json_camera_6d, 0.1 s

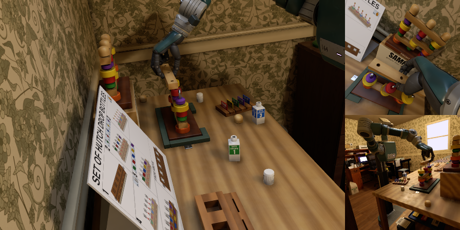R -16 -139 1090, 10 93 36, -98 15 -9, 25, tips 15 26 124, 23 65 125, 6 66 125, -10 43 56, -22 41 51. Base. Camera 572, -10 -89 -45
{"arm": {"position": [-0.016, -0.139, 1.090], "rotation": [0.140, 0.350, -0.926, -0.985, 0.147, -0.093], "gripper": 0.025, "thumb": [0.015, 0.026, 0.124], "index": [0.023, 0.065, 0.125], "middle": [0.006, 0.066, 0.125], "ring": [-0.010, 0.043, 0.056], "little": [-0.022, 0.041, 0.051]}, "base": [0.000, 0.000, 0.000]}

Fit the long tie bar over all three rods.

{"arm": {"position": [0.000, -0.139, 1.091], "rotation": [0.132, 0.357, -0.925, -0.986, 0.140, -0.087], "gripper": 0.010, "thumb": [0.017, 0.043, 0.120], "index": [0.022, 0.056, 0.122], "middle": [0.006, 0.059, 0.122], "ring": [-0.010, 0.044, 0.056], "little": [-0.022, 0.041, 0.051]}, "base": [0.000, 0.000, 0.000]}
